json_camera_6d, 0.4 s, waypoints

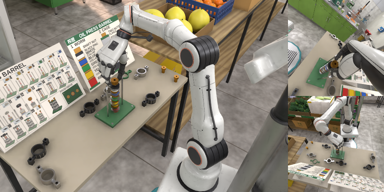R -133 -73 1181, -6 74 67, -64 49 -60, 23, tips 21 35 176, 21 98 178, 9 62 105, -14 57 94, -30 55 85. Base. Camera 959, 6 -74 -67
{"arm": {"position": [-0.133, -0.073, 1.181], "rotation": [0.768, 0.463, -0.442, -0.637, 0.489, -0.595], "gripper": 0.023, "thumb": [0.021, 0.035, 0.176], "index": [0.021, 0.098, 0.178], "middle": [0.009, 0.062, 0.105], "ring": [-0.014, 0.057, 0.094], "little": [-0.030, 0.055, 0.085]}, "base": [0.000, 0.000, 0.000]}

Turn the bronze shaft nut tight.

{"arm": {"position": [-0.133, -0.074, 1.181], "rotation": [0.763, 0.466, -0.449, -0.644, 0.485, -0.591], "gripper": 0.019, "thumb": [0.021, 0.039, 0.176], "index": [0.021, 0.094, 0.178], "middle": [0.009, 0.062, 0.105], "ring": [-0.014, 0.057, 0.094], "little": [-0.030, 0.055, 0.084]}, "base": [0.000, 0.000, 0.000]}
